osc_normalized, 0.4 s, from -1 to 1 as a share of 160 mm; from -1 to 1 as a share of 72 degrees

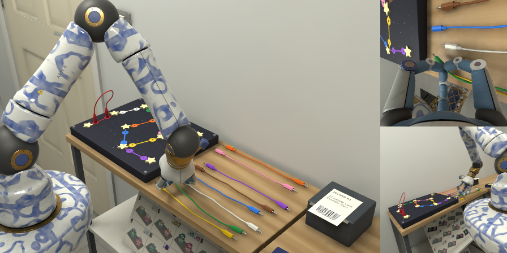R 423 -111 31, 29 50 -82, -41 -71 -57, 2, tips 0 -8 130, 9 4 132, -8 4 132. Base. Camera -247 -901 788, 59 63 -50, 72 -69 -2

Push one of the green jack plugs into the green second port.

[-0.001, 0.001, 0.078, 0.000, 0.000, 0.000, 1.00, 0.000, 0.007, -0.001, -0.006, -0.005, -0.003, 0.009, -0.009, -0.002, 0.000, 0.000, 0.000]
